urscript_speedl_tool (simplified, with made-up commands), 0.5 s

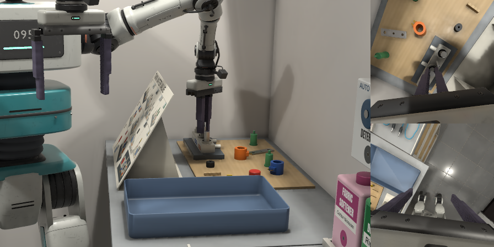R -229 233 1223, 0 100 0, -87 0 -49, 128. L 70 483 1907, 0 100 0, -68 0 -73, 17. Base. Camera 566, 0 24 97, 100 -2 0

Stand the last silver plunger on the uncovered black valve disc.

right: speedl(in_tool([0.000, 0.000, 0.000, 0.00, 0.00, 0.00]), a=5)
right: rq_move(0)
left: speedl(in_tool([0.000, 0.000, 0.001, 0.00, 0.00, 0.00]), a=5)
left: rq_move(191)
set_base([0.000, 0.000, 0.000])
